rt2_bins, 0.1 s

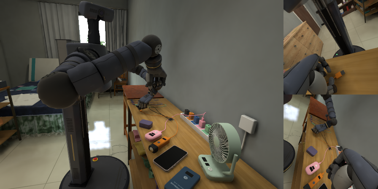R 400 -271 274, 0 0 -100, 30 95 0, 0, tips 21 44 80, 17 47 124, 6 43 75, -10 40 66, -21 34 61. L 344 150 20, -9 6 -99, 78 62 -3, 6, tips 18 -32 106, 18 -62 108, 6 -43 74, -10 -40 66, -21 -39 60. Base. Camera 377 -883 442, -4 96 -28, 100 5 3

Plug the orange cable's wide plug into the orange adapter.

0 128 128 128 128 128 128 255 128 128 128 128 128 128 128 128 128 128 128 128 128 128 128 128 128 128 128 128 128 240 128 128 128 128 128 128 128 128 128 128 128 128 128 128 128 128 128 128
